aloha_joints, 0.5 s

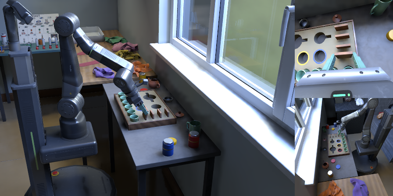R joints 24 10 110 27 36 -39, 425 -158 827, 51 7 -86, -3 -99 -10, 55. Torso joints 253. Base. Camera 4 -1598 1584, 26 87 -42, 96 -29 0
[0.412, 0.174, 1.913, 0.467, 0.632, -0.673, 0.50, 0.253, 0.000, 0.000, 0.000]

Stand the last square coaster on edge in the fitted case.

[0.452, 0.166, 2.008, 0.739, 0.439, -1.021, 0.41, 0.253, 0.000, 0.000, 0.000]
